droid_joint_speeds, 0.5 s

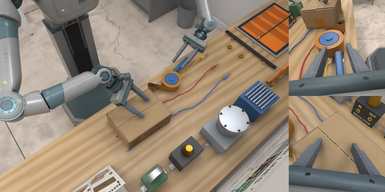R joints 66 31 -92 117 -153 61 61, 609 11 121, 55 41 -73, 60 -80 0, 79. L joints 37 71 -72 90 -26 52 -112, 496 336 81, 16 -89 -42, -98 -18 0, 50. Torso joints 791. Base. Camera 981 -293 1053, -39 32 -87, 61 79 2

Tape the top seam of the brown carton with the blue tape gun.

[0.00, 0.00, 0.00, 0.00, 0.00, 0.00, 0.00, 0.38, -0.01, -0.07, -0.07, -0.12, 0.05, 0.01, -0.11, 0.61, -0.002, 0.000, 0.000, 0.000]
